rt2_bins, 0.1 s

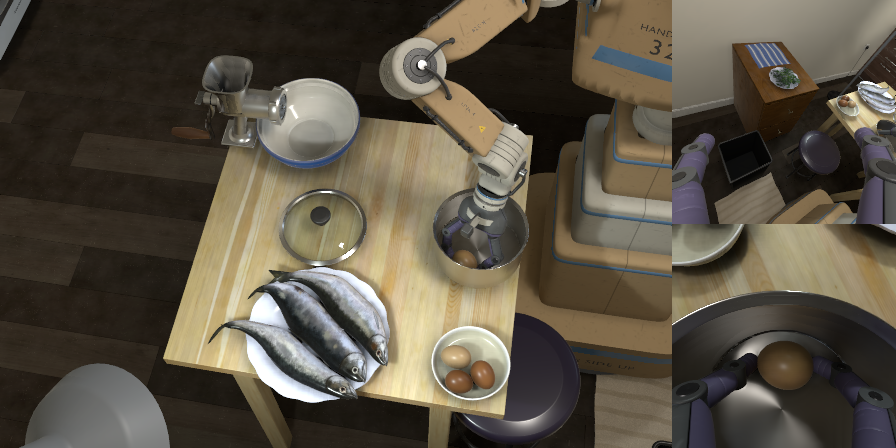R 370 -357 31, 38 -18 -91, -42 -91 0, 47, tips 0 -32 146, 0 32 147. L 430 301 408, 62 -53 -57, -45 -84 29, 126, tips 0 75 146, 0 -74 147. Camera 1118 -340 1465, -48 -17 -86, -20 98 -8

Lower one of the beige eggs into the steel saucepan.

0 128 128 127 128 128 128 188 128 126 129 128 133 130 128 128 128 128 128 128 0 128 128 128 128 128 128
